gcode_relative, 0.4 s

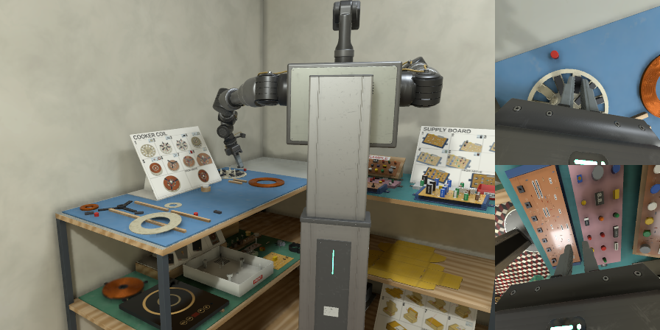R 550 -101 959, 0 0 -100, 94 -34 0, 19. L 623 537 896, 23 -31 -92, -79 -61 0, 13. Base. Camera -1349 -47 1312, 94 26 -20, 26 -96 -1

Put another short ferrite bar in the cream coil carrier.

T2 G91 G1 X-0.1 Y0.6 Z-22.1 A0.0 B0.0 C0.0 S7.1
